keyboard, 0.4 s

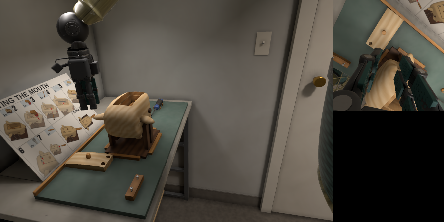R -271 263 671, 1 100 0, -10 0 99, 34. Base. Camera 1329, -2 42 91, 100 4 0

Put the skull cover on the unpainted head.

> a19 f34 s20 q36
